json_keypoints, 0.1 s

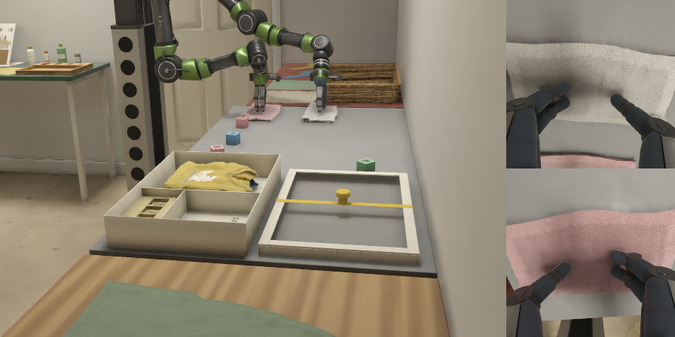R 431 -88 37, 0 0 -100, 2 -100 0, 53, tips 0 -36 146, 12 35 146, -12 35 147. L 666 -83 38, -1 1 -100, 2 -100 -1, 54, tips 0 36 145, 12 -35 147, -12 -35 146. Base. Camera 901 -2370 560, -21 92 -32, 98 21 -3
{"right": {"points": [430.7, -88.2, 156.8, 430.0, -51.4, 36.8, 431.6, -124.8, 36.7], "thumb": [0.0, -35.8, 145.6], "index": [11.5, 34.7, 146.3], "middle": [-11.5, 34.7, 146.6]}, "left": {"points": [667.3, -83.4, 158.1, 667.0, -119.7, 37.9, 665.5, -45.7, 38.3], "thumb": [0.0, 35.9, 145.3], "index": [11.5, -35.2, 146.8], "middle": [-11.5, -35.2, 146.5]}, "base": [0.0, 0.0, 0.000]}

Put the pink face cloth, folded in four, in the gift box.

{"right": {"points": [431.0, -88.1, 145.2, 430.5, -51.0, 25.2, 432.1, -124.9, 25.1], "thumb": [0.0, -35.8, 145.7], "index": [11.5, 35.1, 146.4]}, "left": {"points": [667.8, -82.8, 147.1, 667.7, -119.5, 26.9, 666.2, -44.9, 27.3], "thumb": [0.0, 35.8, 145.3], "index": [11.5, -35.5, 146.8], "middle": [-11.5, -35.6, 146.5]}, "base": [0.0, -0.1, 0.000]}
